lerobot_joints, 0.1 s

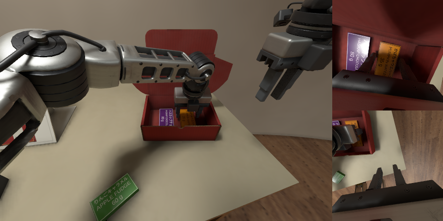R joints 121 70 -90 120 -66 109 -126, 327 -288 205, 1 0 -100, 0 -100 0, 30. L joints 101 -17 -109 60 -81 72 -113, 468 -156 31, 21 -3 -98, -16 -99 0, 64. Torso joints 277. Base. Head -10 42. Camera 123 -14 377, 73 -13 -67, -17 -99 0
{"right_j1.pos": 120.8, "right_j2.pos": 70.2, "right_j3.pos": -90.3, "right_j4.pos": 120.2, "right_j5.pos": -66.0, "right_j6.pos": 109.0, "right_j7.pos": -125.9, "right_grip.pos": 27, "left_j1.pos": 100.5, "left_j2.pos": -17.4, "left_j3.pos": -108.8, "left_j4.pos": 59.8, "left_j5.pos": -81.3, "left_j6.pos": 71.6, "left_j7.pos": -113.2, "left_grip.pos": 58, "t1.pos": 277.0, "forward.pos": 0.0, "left.pos": 0.0, "turn_left.pos": 0.0, "pan.pos": -9.7, "tilt.pos": 41.9}

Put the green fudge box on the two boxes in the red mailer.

{"right_j1.pos": 120.8, "right_j2.pos": 70.2, "right_j3.pos": -90.3, "right_j4.pos": 120.2, "right_j5.pos": -66.1, "right_j6.pos": 109.0, "right_j7.pos": -126.0, "right_grip.pos": 27, "left_j1.pos": 105.1, "left_j2.pos": -16.8, "left_j3.pos": -104.9, "left_j4.pos": 59.3, "left_j5.pos": -78.6, "left_j6.pos": 76.1, "left_j7.pos": -114.8, "left_grip.pos": 62, "t1.pos": 277.1, "forward.pos": 0.1, "left.pos": 0.0, "turn_left.pos": 0.0, "pan.pos": -9.8, "tilt.pos": 41.9}
